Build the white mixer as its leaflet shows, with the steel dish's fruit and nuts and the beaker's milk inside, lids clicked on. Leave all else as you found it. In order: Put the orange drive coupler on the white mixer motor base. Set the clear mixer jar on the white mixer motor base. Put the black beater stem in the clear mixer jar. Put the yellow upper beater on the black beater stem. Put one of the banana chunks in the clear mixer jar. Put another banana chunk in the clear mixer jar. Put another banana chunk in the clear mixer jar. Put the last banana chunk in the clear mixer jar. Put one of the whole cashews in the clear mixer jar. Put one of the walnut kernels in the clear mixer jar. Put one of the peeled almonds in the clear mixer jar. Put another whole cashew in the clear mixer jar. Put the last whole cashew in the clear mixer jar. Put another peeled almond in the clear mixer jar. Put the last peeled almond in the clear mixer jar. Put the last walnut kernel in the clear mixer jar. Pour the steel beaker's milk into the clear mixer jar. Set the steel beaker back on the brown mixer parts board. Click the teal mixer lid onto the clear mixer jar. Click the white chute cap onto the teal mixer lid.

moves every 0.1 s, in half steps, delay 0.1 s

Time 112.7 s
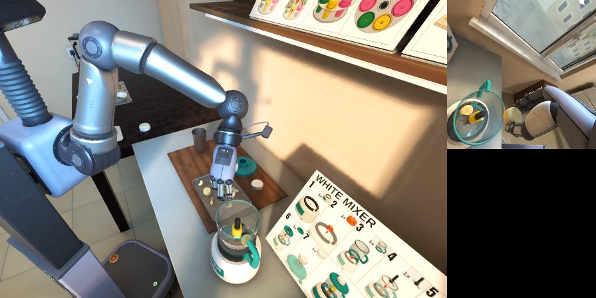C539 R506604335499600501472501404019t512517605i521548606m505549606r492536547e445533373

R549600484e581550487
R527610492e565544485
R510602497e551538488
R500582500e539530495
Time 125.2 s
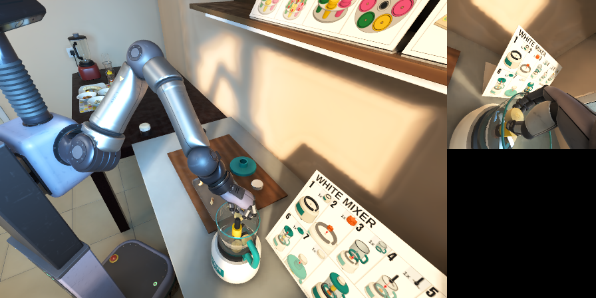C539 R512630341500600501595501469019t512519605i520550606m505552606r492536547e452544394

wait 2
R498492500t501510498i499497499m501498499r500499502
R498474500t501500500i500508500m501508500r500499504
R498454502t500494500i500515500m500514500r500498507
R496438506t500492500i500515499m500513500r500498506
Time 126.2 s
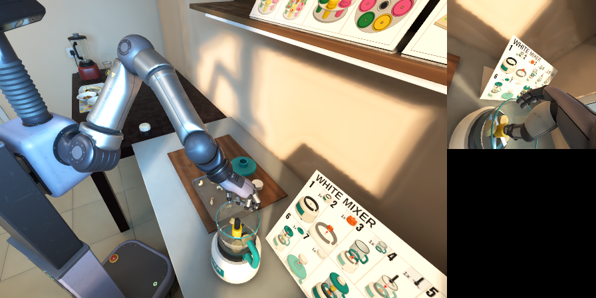C539 R511619344500600501596500471043t512512605i520567605m505567606r492534555e444540398

R474532592498464500500e466494519
R472544598498456500500e474498518
R472550596500454500500e484504519
R474550592500452500500
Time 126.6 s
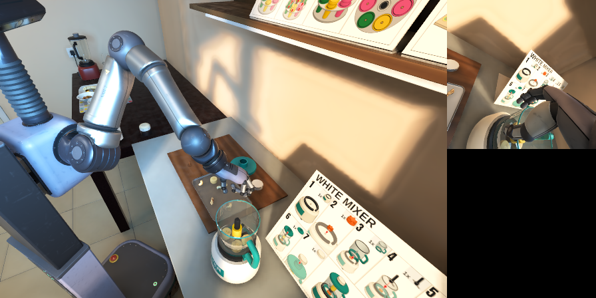C539 R508624356500600500599500488043t512512605i520567605m505567606r492534555e440539400

R475550586500452500500
R475548584500452498500
R475548580502452498500
R475548580502452500500
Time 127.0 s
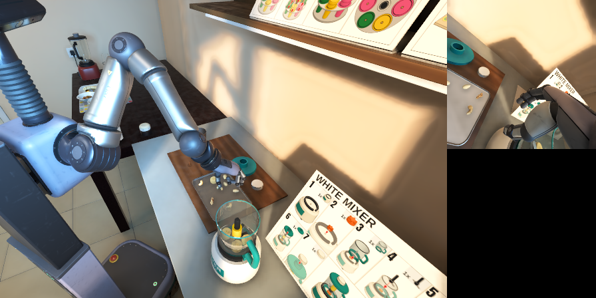C539 R503633373500600499598500519043t512512605i520567605m505567606r492534555e439542405

R478548578500452500500
R478548578500452500500
R475548580500452500500
R475548582500452500500
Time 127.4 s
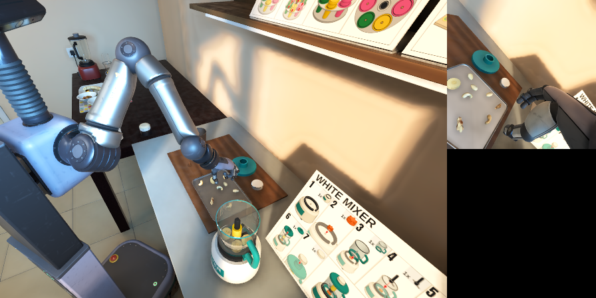C539 R500641386500600499589500545043t512512605i520567605m505567606r492534555e441546409

R475550584500452500500
R475556586502452500500
R475560588502452500500
R475564584502456500500
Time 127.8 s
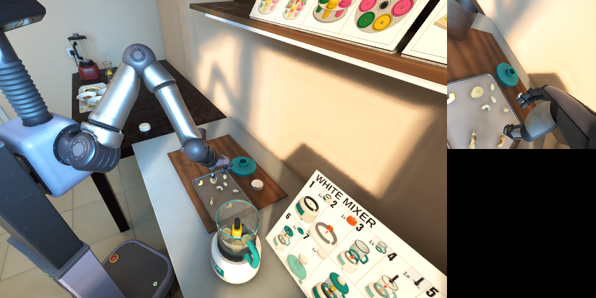C539 R496650400500600500574500568043t512512605i520567605m505567606r492534555e443552414

R478564578500462500500
R481560565500472500500
R484556549500480500500
R490546529
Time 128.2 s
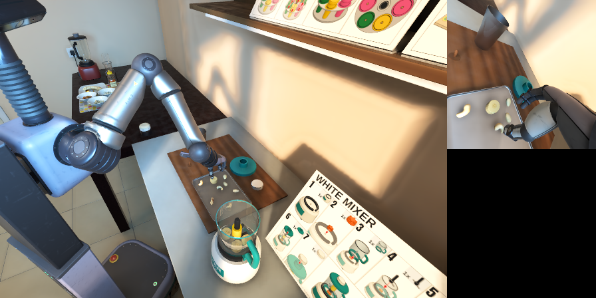C539 R493660411500600499559500581043t512512605i520567605m505567606r492534555e445558418

R493536513
R496522506
R498512502
R498504500
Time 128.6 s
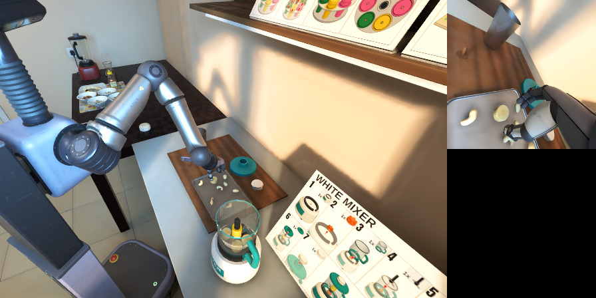C539 R492667415500600500555500583043t512512605i520567605m505567606r492534555e446564420

hold
hold
hold
R492508503
R485518507
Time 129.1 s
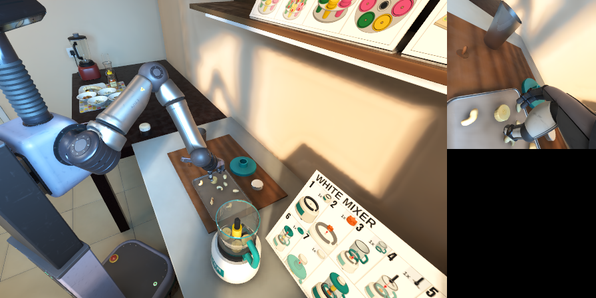C539 R492667415500600500555500583043t512512605i520567605m505567606r492534555e447564421

R481530509500498500500
R483536507
R490536505
R496530504
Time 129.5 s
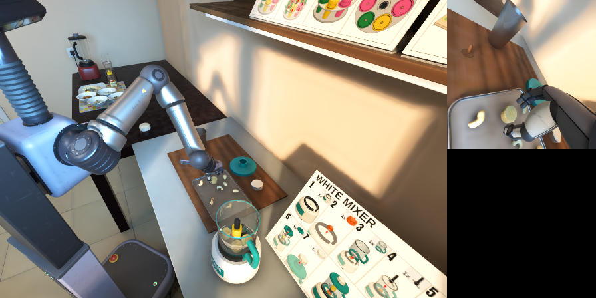C539 R490673416500600500555500584043t512512605i520567605m505567606r492534555e448569423

R498518502
hold
hold
hold
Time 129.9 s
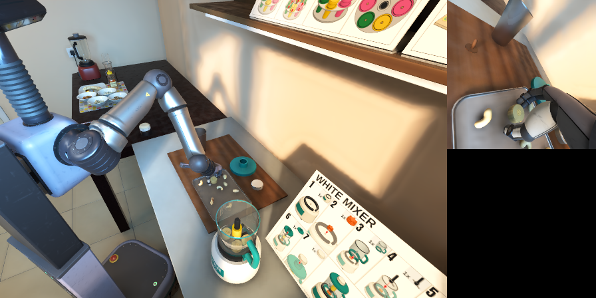C539 R490676417500600500555500584043t512512605i520567605m505567606r492534555e448571423

Rt500505499i500496500m500495499
R498498500500498498500i500495500m500494499
R498498500500496498500t500505500i500495500m500495500
R498498500500494500500t500504500i500495500m500495500
Rt500503500i500496500m500495500
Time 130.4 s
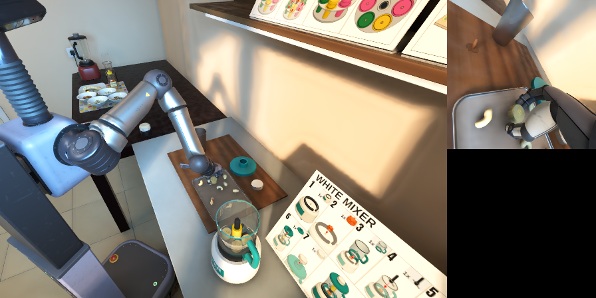C539 R490676417501600500553500585033t512517604i520562605m505562605r492534555e448571423

R498498500500496500500t500504500i500496500m500495500
R498498500500496500500t500504500i500496500m500495500
R498498500500496500500i500496500m500495500
R498498500500496500500t500505500i500495500m500494500
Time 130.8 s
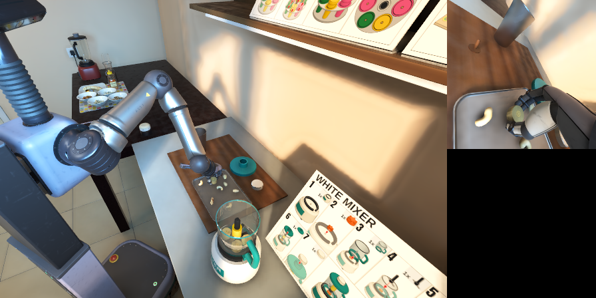C539 R490676417500600500552500586027t513519605i520558605m505558606r492534555e449571423

R498500500500496500500t500501500i500495500m500494499
Ri500494500m500493499
Ri499493500m500498499
Ri499493499
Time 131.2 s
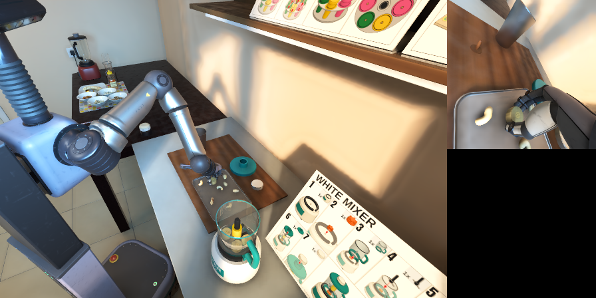C539 R490676417500600500550500587026t512516605i521554606m506554606r492534555e449571423

Ri499492499
Rt501507499i499495499m500497499
Rt501511498i499494498m499495498r500500499
R498492498t501516497i498492497m499493498r500500497
